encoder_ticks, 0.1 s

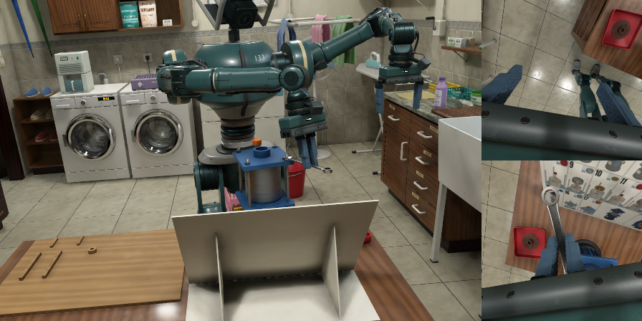R joints 96 -1 -92 56 -92 80 -142, 587 53 1104, 22 9 -97, 33 -94 -1, 12. L joints -18 116 20 105 114 -84 23, 395 406 1168, 0 0 -100, 0 -100 0, 110. Torso joints 492. Base. Camera 1523 -313 1463, -93 19 -33, 22 97 -6
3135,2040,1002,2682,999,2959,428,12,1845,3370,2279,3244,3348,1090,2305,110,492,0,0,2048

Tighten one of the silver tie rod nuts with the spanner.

3135,2043,1001,2686,999,2961,439,0,1845,3370,2279,3245,3348,1090,2306,110,492,0,0,2048
